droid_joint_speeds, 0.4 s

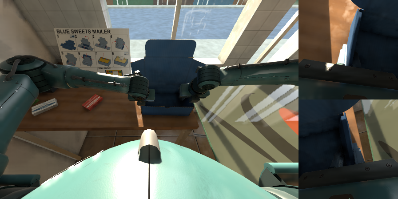R joints 105 49 -116 124 66 -67 82, 448 -186 38, 40 0 -92, -3 -100 -1, 25. L joints 88 23 -100 115 53 -82 95, 454 31 24, 51 -2 -86, -3 -100 0, 9. Torso joints 274. Base. Head 0 49. Camera 106 1 419, 66 0 -75, 0 -100 0

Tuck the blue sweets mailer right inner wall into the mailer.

[-0.01, 0.03, 0.00, 0.00, -0.01, 0.01, 0.00, 0.89, 0.00, 0.00, 0.00, 0.00, 0.00, 0.00, 0.00, 1.00, -0.001, 0.000, 0.000, 0.000, 0.00, 0.00]
